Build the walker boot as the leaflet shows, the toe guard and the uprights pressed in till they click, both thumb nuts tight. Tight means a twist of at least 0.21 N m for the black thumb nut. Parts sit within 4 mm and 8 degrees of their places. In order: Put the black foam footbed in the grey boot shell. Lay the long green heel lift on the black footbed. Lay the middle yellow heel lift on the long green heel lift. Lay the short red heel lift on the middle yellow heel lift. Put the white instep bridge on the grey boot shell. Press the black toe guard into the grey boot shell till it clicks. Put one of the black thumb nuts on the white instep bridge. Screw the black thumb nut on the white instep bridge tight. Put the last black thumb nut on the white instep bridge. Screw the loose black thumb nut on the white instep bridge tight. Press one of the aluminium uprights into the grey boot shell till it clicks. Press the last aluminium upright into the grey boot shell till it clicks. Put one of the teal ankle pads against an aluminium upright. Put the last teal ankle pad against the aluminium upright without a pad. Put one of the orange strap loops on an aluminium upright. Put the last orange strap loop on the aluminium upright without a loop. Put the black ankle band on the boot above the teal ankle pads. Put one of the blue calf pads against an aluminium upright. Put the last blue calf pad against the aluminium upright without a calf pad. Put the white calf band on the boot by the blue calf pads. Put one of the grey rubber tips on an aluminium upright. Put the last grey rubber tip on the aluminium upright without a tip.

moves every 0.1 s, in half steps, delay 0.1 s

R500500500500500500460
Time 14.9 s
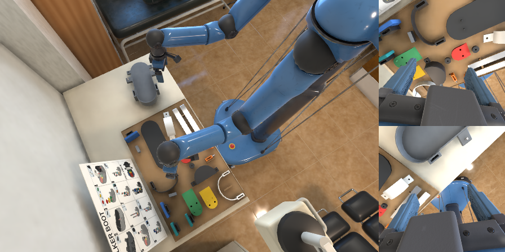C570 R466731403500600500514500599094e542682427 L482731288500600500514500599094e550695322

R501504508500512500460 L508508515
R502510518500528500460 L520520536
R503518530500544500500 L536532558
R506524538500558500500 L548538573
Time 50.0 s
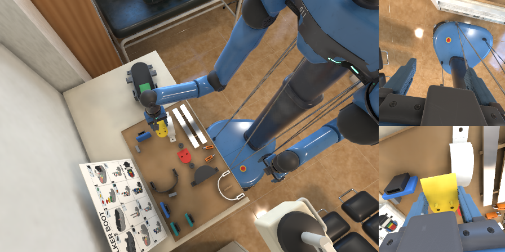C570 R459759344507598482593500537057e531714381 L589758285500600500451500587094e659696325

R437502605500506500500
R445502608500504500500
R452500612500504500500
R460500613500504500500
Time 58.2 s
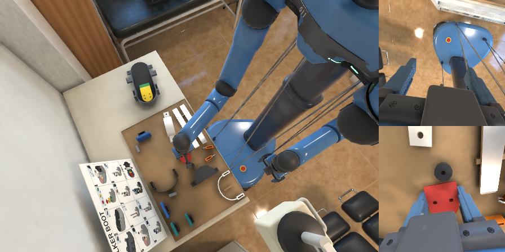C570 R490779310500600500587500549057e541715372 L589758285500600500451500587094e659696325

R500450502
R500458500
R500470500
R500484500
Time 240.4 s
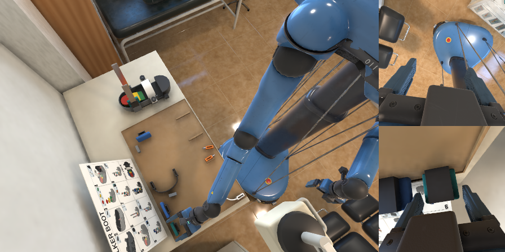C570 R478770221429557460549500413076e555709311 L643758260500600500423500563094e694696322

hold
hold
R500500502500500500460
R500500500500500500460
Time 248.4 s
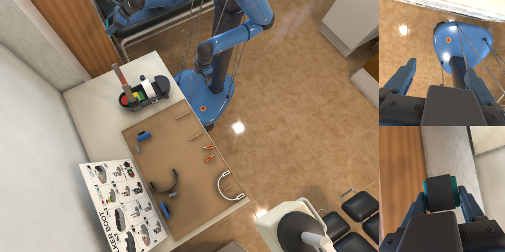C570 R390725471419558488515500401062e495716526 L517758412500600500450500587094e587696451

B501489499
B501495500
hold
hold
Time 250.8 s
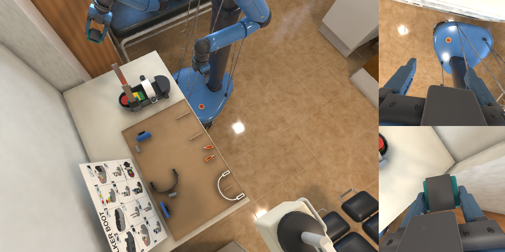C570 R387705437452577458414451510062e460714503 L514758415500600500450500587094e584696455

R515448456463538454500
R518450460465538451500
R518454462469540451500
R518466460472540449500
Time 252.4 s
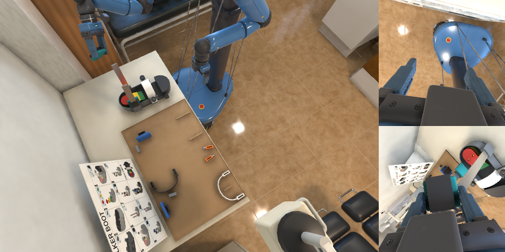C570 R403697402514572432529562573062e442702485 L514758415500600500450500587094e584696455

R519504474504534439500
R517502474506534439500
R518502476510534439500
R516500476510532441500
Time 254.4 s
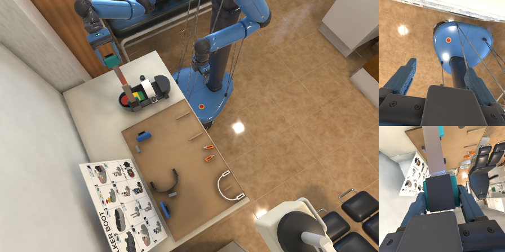C570 R415700396538558428588499547062e444704487 L514758415500600500450500587094e584696455

R502506500
R500508500
R500508500
R500508500
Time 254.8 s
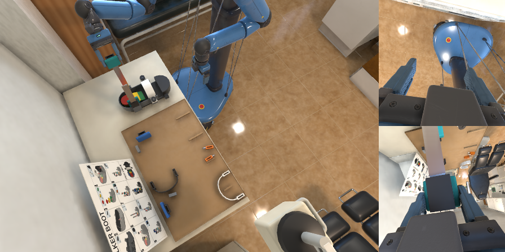C570 R415701396538558428588499547062e445704487 L514758415500600500450500587094e584696455

R500508500
R500510500
R500508500
hold
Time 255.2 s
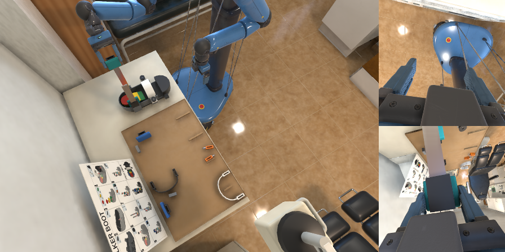C570 R415703396538558428588499547062e445704487 L514758415500600500450500587094e584696455

hold
hold
R500516502
R500532502
R500544500
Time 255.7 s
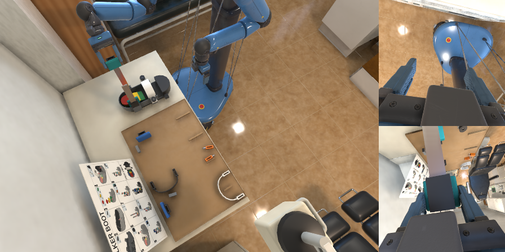C570 R415705396538558428588500547062e446705488 L514758415500600500450500587094e584696455

R500552500
R500556500
R500558500
R500556500
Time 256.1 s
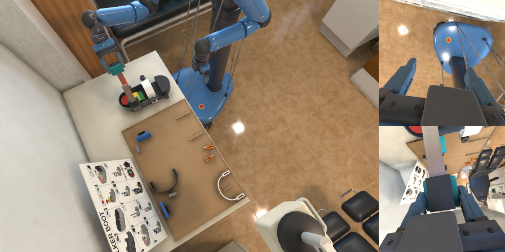C570 R415716396538558428588499547062e448707490 L514758415500600500450500587094e584696455

R500558502
R500558502
R500556500
R500556500
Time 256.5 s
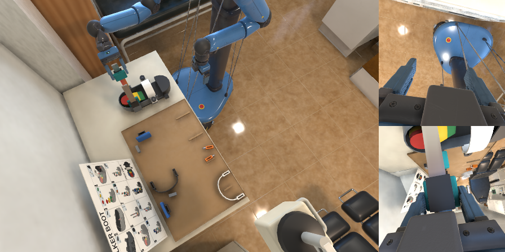C570 R415729396538558428588499547062e450708492 L514758415500600500450500587094e584696455

R500558500
R500558500
R500556500
R500552502
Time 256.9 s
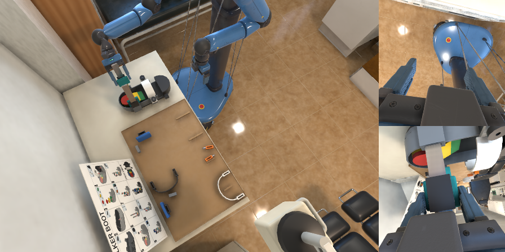C570 R415742396539558428588499547062e451709493 L514758415500600500450500587094e584696455

R500546502
R498534500
R500522500
R500514500
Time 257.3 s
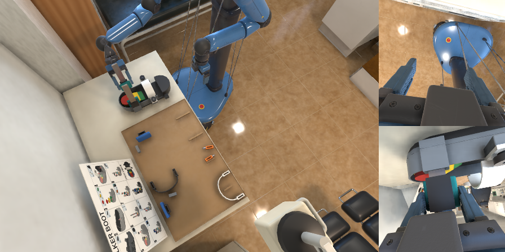C570 R415752396538558428588499547062e451708493 L514758415500600500450500587094e584696455

R500508500
hold
hold
R500500500500500500514 L481486488
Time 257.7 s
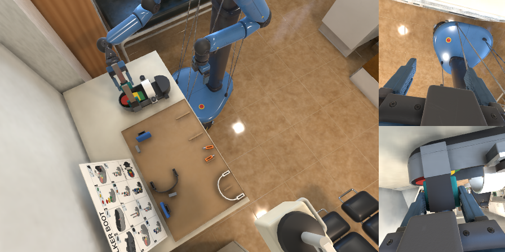C570 R415755396538558428588500547062e450708492 L514758415500600500450500587094e584696455

R498496502500500500510 L459472476498500502500
R492484515 L444464468496500504500
R485470532 L435460461499498506500
R485468548500496504500 L431468457501488508500
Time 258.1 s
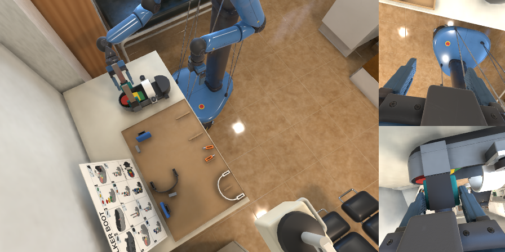C570 R415753397538558428588500547072e451709493 L507753411498600499450500587094e577702451

R492478559499492512500 L433482457505476508460
R503502570502488520500 L439506454511462509460
R516524577505484528500 L447524451515450512460
R531544583506478536500 L454532447518442514500
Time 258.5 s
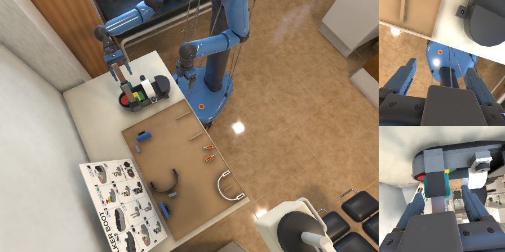C570 R413749410537562430586507551072e455712500 L492749401492600502436493576094e559711445

R542556592506472540500 L460536442520436516460
R546556596508468541500 L465536437522434516460
R547552598508466541500 L471532433522434516469
R549546601510466539500 L478526426522434516500
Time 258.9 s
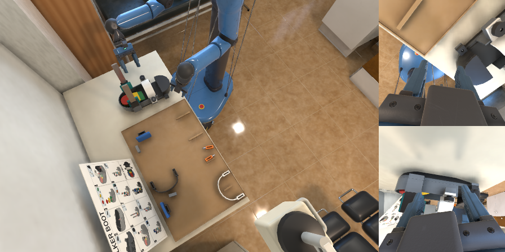C570 R421760430529575440569527567072e469717512 L483757388478597511410475536054e546715442

R551538603514464537500 L484524421524434516500
R553528603516462535500 L491520418524436516500
R553522605516460533500 L497516416522436518500
R554514607515458531500 L507512411522436518500
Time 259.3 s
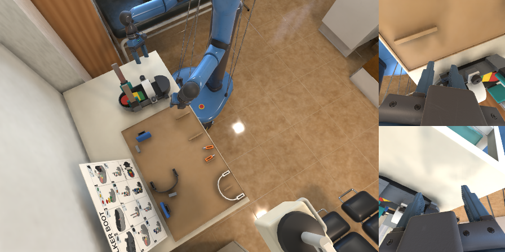C570 R432768453520587454538536585072e487717524 L479763371460591513409462483030e537717435

R556504609517456530500 L515510410524436518500
R556494607521456528500 L522506409524436520500
R556486607523456524500 L530504406524436520500
R553478605522456522500 L540500405524438522500
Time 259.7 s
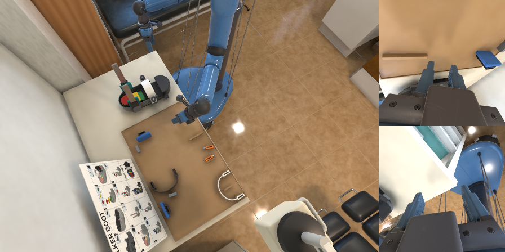C570 R444769477512595471500529596072e505712536 L482765351443582505436459435030e533718426

R553470603522456520500 L548498406524438522500
R550464595524458516500 L559496407525438524500
R543464586523462512500 L567494410525440526500
R531470563517470508500 L575492414525440526500
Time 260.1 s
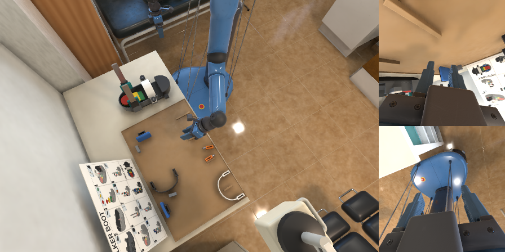C570 R456763499503599490465510593072e523702545 L492765329430571489481468407030e533717415

R520480540511480505500 L581490415525440526500
R508490519 L586490422523444526500
R501498506504498500500 L585490433521448526500
R498500500502500500500 L567492451514460521500
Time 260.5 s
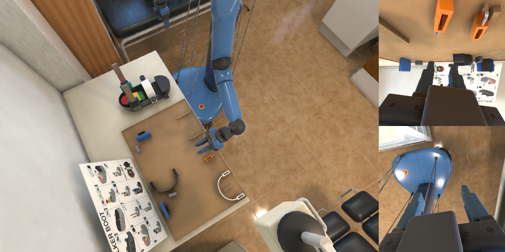C570 R461758509500600499451501587072e531696547 L510763311426560469529488405030e537715406

L543494471509476511500
L519496488504490504500
L506498495
hold
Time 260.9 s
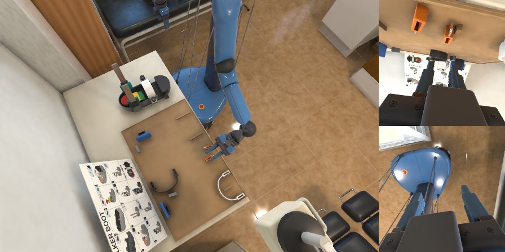C570 R461758509500600500451500587072e531696548 L521761303427555459549500413030e540714402

L498500500500500500500
L498504502
L502522502500498500500
L504542504
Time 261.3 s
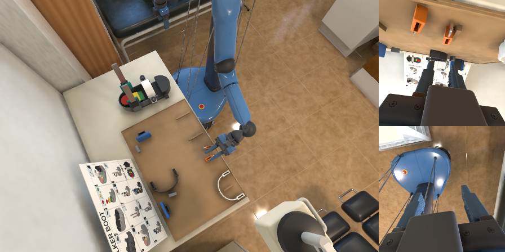C570 R461758509500600500451500587072e531696548 L521763303427555459550500413030e540714402

L504550504500498500500
L502548502
L500532500
L500516500
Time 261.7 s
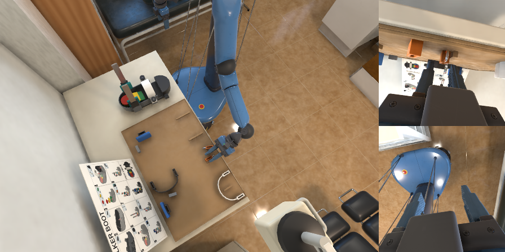C570 R461758509500600500451500587072e531696548 L522773304428554458551500414030e541713400

hold
hold
L500498500500500500470
L500500500
hold
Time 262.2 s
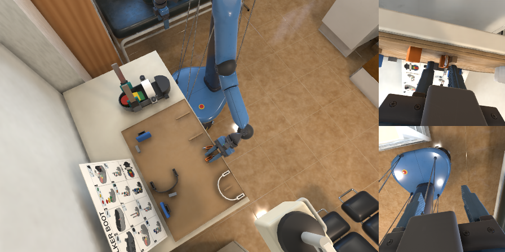C570 R461758509500600500451500587072e531696548 L522774304428555458551500414030e541713399

hold
hold
hold
L500498500
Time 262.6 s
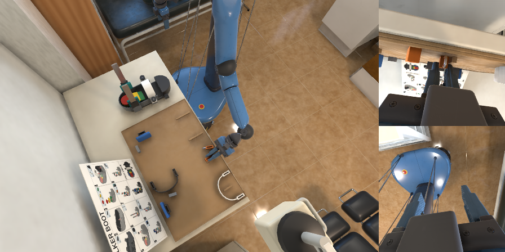C570 R461758509500600500451500587072e531696548 L522774304428554458551500414013e541713399

L500486500
L500472500
L500458502
L498450502
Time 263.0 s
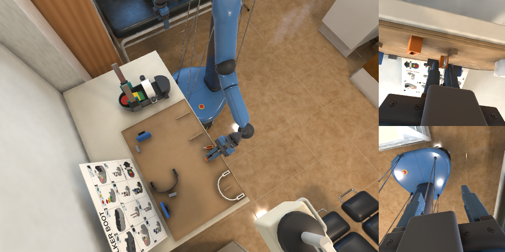C570 R461758509500600500451500587072e531696548 L522770303428555458551500414013e541713401

L500458500
L500470500
L500484500
hold
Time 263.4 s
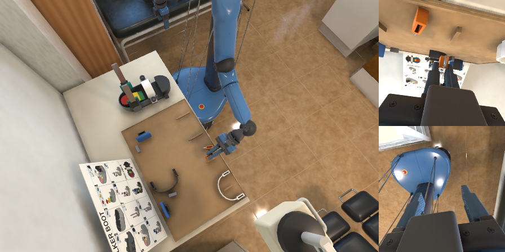C570 R461758509500600500451500587072e531696548 L522762304428555458551500414013e540714403

hold
L515482508
L528464519498500498500
L527458525493506495500
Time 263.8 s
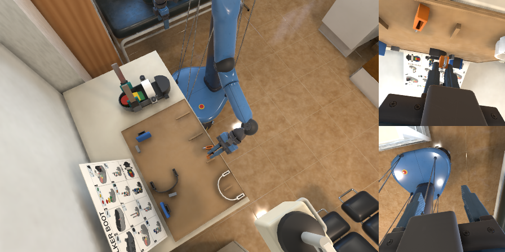C570 R461758509500600500451500587072e531696548 L524759305428555457551500414013e540714404

L515458527489514491500
L491466527480526482500
L467478526473536475500
L446488524467542471500
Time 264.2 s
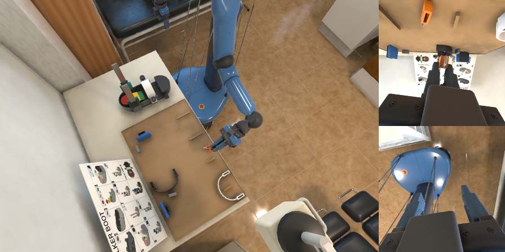C570 R461758509500600500451500587072e531696548 L525751311428558461537484408013e540716408

R500500500 L436494523462548468500
L436496525460550468500
L438494527461550470500
L439492531461550470500
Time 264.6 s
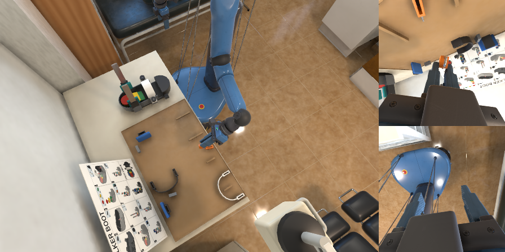C570 R461758509500600500451500587072e531696548 L511750316431565469496453412013e536716412

L443490530459552472500
L445490532459552474500
L447490534461552474500
L449488536461552474500
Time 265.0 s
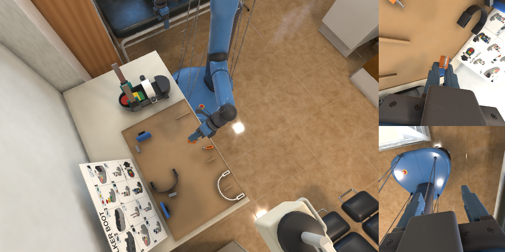C570 R461758509500600500451500587072e531696548 L499747323435571474453435440013e534717417

L451486535459554474500
L454486537459554476500
L456484539459554476500
L458482541459554478500
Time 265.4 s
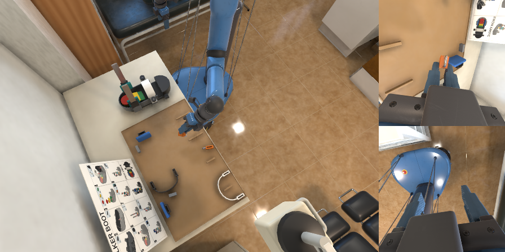C570 R461758509500600500451500587072e531696548 L488745331440576477424436487013e532717421

L460482540461554478500
L462480540461554478500
L464480542459554478500
L468478544460556480500
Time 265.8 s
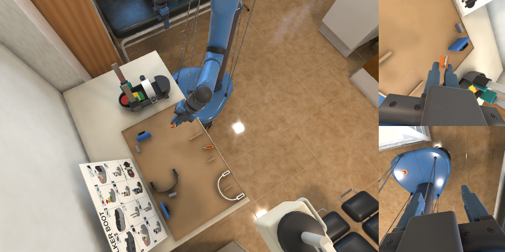C570 R461758509500600500451500587072e531696548 L479740340444580477420455538013e533718426

L470476543460556480500
L470476543460554480500
L474476541464550482500
L487484526479532488500
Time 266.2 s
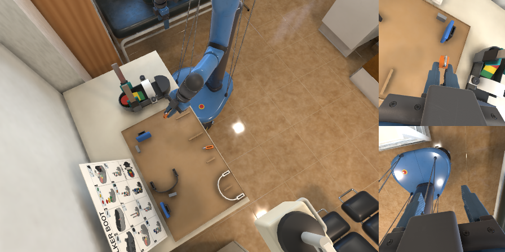C570 R461758509500600500451500587072e531696548 L472735350447581475440485578013e535717431

hold
L500500500500502500500
hold
L496498500496504498500
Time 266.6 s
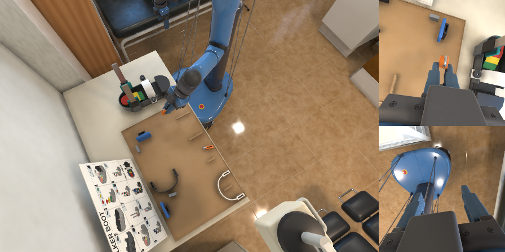C570 R461758509500600500451500587072e531696548 L471734352447581475448492585013e536717432

L485488514481522492500
L475480527468544485500
L469476527462554482500
L464478524460556480500
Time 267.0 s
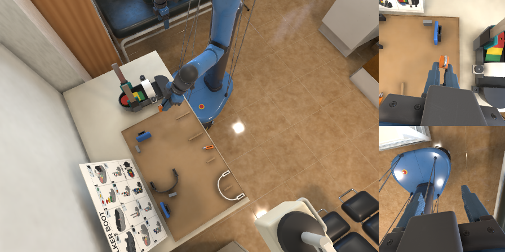C570 R461758509500600500451500587072e531696548 L467731356448581473468510594013e537717433

L460478520458556480500
L460478516458554482500
L460476518458554482500
L458476523458554482500
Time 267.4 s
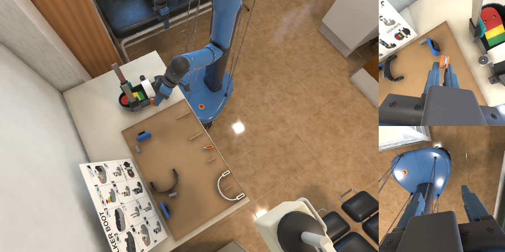C570 R461758509500600500451500587072e531696548 L459726360448580469513543589013e537717431

L458474525458554482500
L458474525458554482500
L459472527456554483500
L459470531456552483500
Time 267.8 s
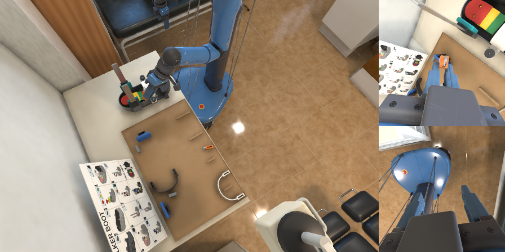C570 R461758509500600500451500587072e531696548 L449721366446576465552563558013e535717428

L461470532456552483500
L461470534454552483500
L462468536454552483500
L462468540454550483500
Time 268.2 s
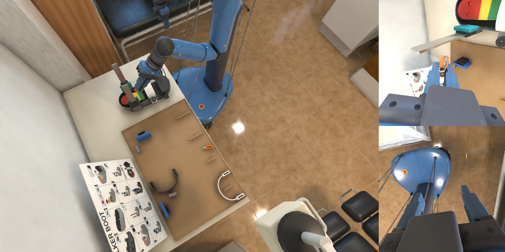C570 R461758509500600500451500587072e531696548 L441714373441571462575566508013e533718426

L462466542452550483500
L464466544450550483500
L467464546450548483500
L467462548450548485500
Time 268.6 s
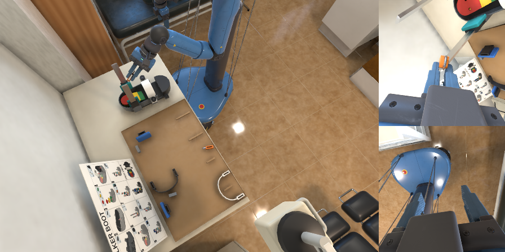C570 R461758509500600500451500587072e531696548 L432706383436565460576548456013e531717425

L469464550450548485500
L473468551450544485500
L477476547454538487500
L482488540463532490500
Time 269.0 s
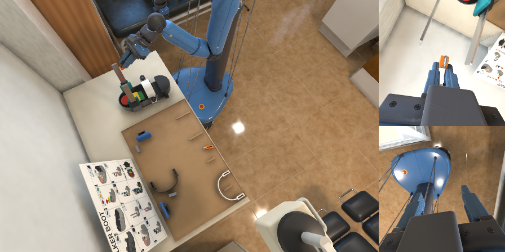C570 R461758509500600500451500587072e531696548 L426699394429557459558515420013e528717425

L489502525477522494500
L495514511490510497500
hold
L500504500
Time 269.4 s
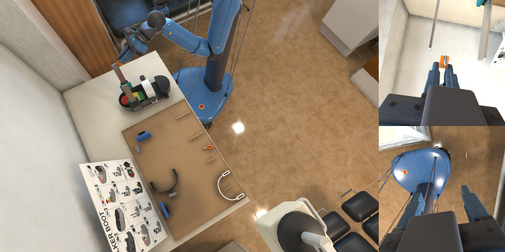C570 R461758509500600500451500587072e531696548 L424700398426555461547500412013e529717426

L500500500
hold
L498500502
L484502504
L468504505
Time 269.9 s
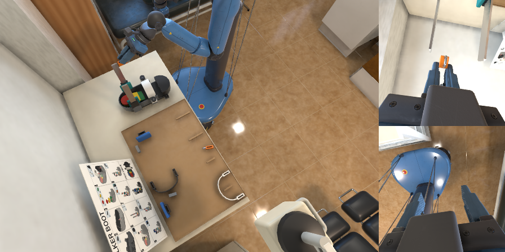C570 R461758509500600500451500587072e531696548 L424700399426554461547500412013e530717426

L456508507500502500500
L453508509
L463506508
L477502507
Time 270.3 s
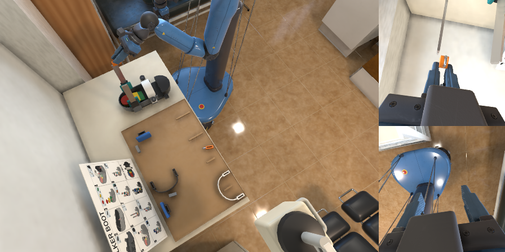C570 R461758509500600500451500587072e531696548 L415702400426554461546500411013e523717426

L490500503
hold
hold
hold
